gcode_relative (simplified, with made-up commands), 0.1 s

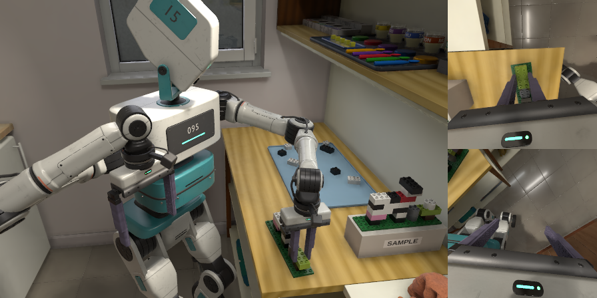R 277 -290 263, 0 0 -100, 0 -100 0, 128. L 516 43 51, 0 0 -100, -62 -78 0, 30. Base. Camera 822 -655 775, -58 68 -45, 77 64 -2

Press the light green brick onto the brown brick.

T2 G91 G1 X0.4 Y-0.8 Z-4.9 A0.0 B0.0 C0.0 S20.2
